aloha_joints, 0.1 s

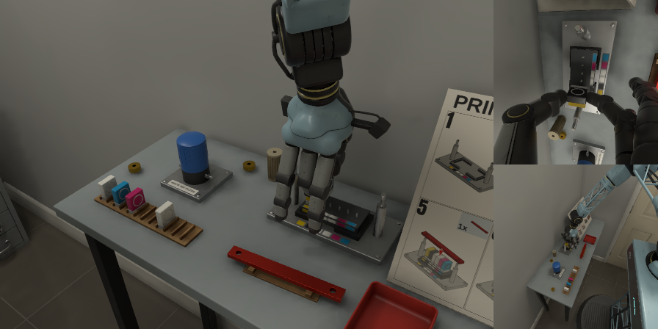R joints 74 73 38 105 83 -25 39, 557 -421 99, 23 -3 -97, -96 14 -23, 28, tips 0 -25 174, 30 95 176, 0 26 178, -30 100 175. Torso joints 805. Camera -22 -605 536, 71 42 -56, 47 -88 -6
[1.297, 1.279, 0.660, 1.838, 1.456, -0.435, 0.687, 0.19, 0.000, -0.025, 0.174, 0.030, 0.095, 0.176, 0.000, 0.026, 0.178, -0.030, 0.100, 0.175, 0.805]

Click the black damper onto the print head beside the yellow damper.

[1.292, 1.279, 0.657, 1.840, 1.446, -0.441, 0.700, 0.09, 0.000, -0.003, 0.166, 0.030, 0.095, 0.176, 0.000, -0.010, 0.161, -0.030, 0.099, 0.175, 0.805]
